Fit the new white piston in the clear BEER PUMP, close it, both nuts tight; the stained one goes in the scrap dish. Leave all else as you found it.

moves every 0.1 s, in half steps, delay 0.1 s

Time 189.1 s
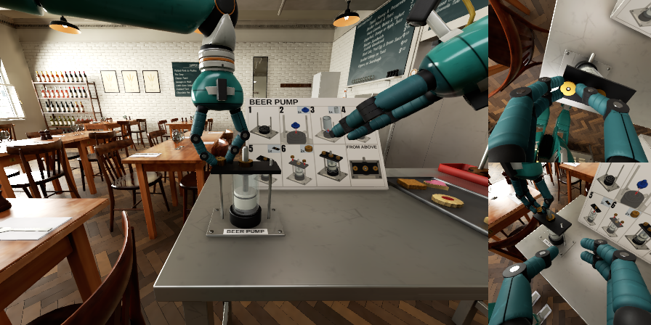C517 R536505315446560559573500568033t500474645i512524646m488525647e631471240 L487520334500600500598500518015t500517645i512484646m488484646e429466287

L498500498502620498500
L498500498502618498500
L498500500500618500500
L498500500500620500500
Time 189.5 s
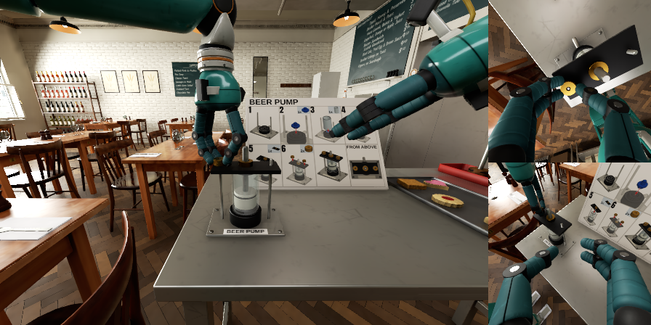C517 R536505315446560559573500568033t500474645i512524646m488525647e631471240 L487520334500600500576500435015t500517645i512484646m488484646e428467287

L498500500500618500500
L498500500500618498500
L498500500500620498500t500491496i500506498m500505498
L498500502500620500500t500497499i500502500m500502500
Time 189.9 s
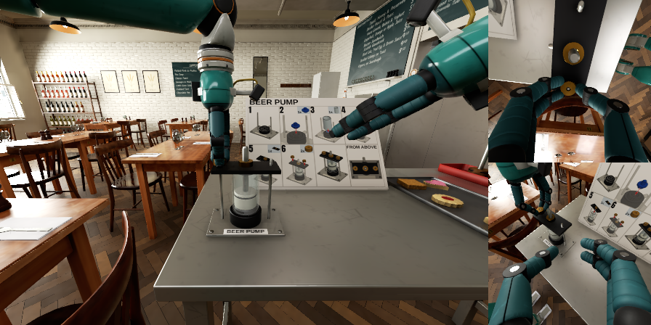C517 R536505315446560559573500568033t500474645i512524646m488525647e631471240 L487520334500600500497500400015t500517645i512484646m488484646e428467287

L498500502500610500500t500501500i500499500m500499500
L498500502500568500500t500502500i500498500m500498500
L500500500500518500500t500503500i500497500m500496500
L500498500500456500500m500497500
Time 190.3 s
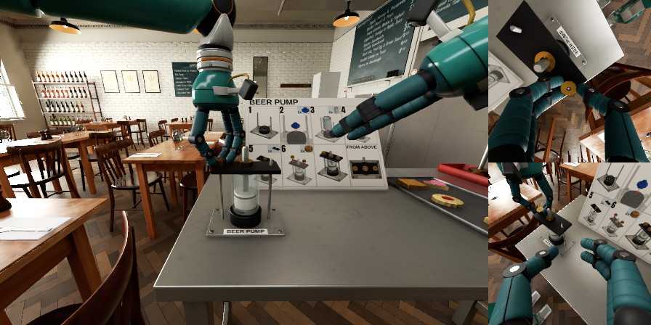C517 R536505315446560559573500568033t500474645i512524646m488525647e631471240 L486520334500600500431500428019t500519645i512482646m488483646e428467287

L502498500500406500500i500498500
L502496500500384500500t500502500m500498500
L502494498500382502500i500499500
L502492500500380502500i500499500
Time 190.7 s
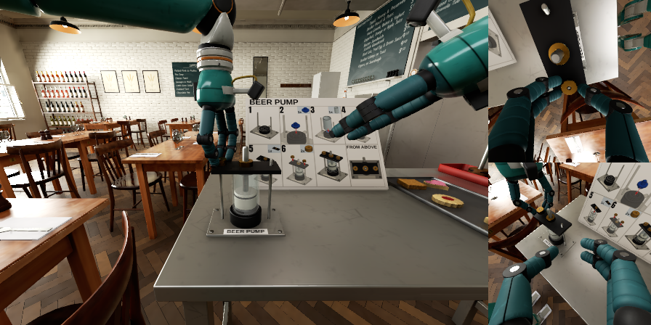C517 R536505315446560559573500568033t500474645i512524646m488525647e631471240 L486519334500600500480500402024t500521645i512480646m488480646e428467287

L502494500500380500500
L500496500500380500500
L500496500500382500500
L500496502500382502500
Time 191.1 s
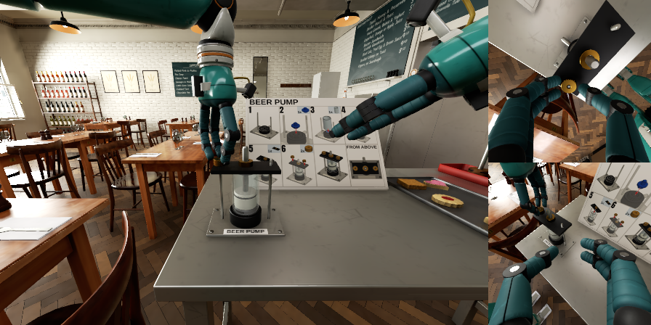C517 R536505315446560559573500568033t500474645i512524646m488525647e631471240 L487518334500600500564500423026t500522645i512479646m488479646e429466287

L502498502500382502500
L502500500500380500500
L500500500500380500500
L498500502500380500500
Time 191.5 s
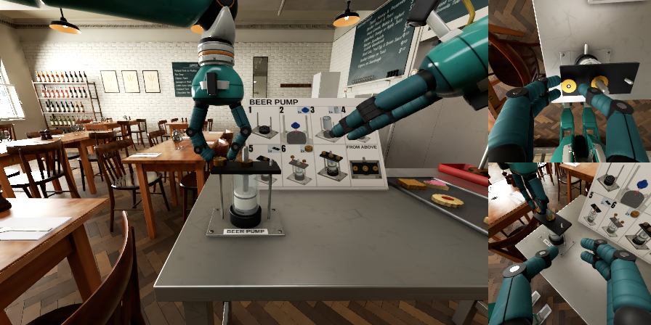C517 R536505315446560559573500568033t500474645i512524646m488525647e631471240 L487517334500600500600500501026t500522645i512479646m488479646e429465287

L500500502500382502500
L500502502498382502500
L500504500500380500500
L498506500500382500500
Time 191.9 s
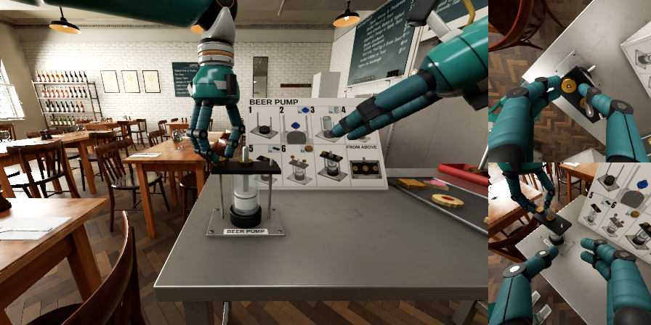C517 R536505315446560559573500568033t500474645i512524646m488525647e631471240 L487518334500600500562500578026t500522645i512479646m488479646e429465287

L498508500500380502500
L498508500500380502500
L500506500500382500500t500496500i500503500m500504500
L498504500500380500500t500495500i500504500
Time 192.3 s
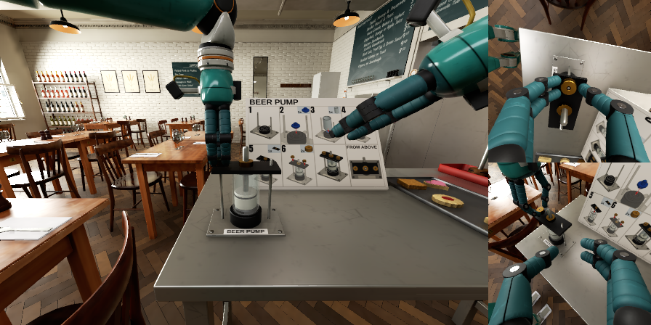C517 R536505315446560559573500568033t500474645i512524646m488525647e631471240 L486519334499600500478500598026t500522645i512479646m488479646e429465287

L498502498498390500500m500504500
L500498498500430500500t500499500i500499500m500500501
L500498500500474500500t500496498i500502499m500503499
Lt500491496i500506498m500507497
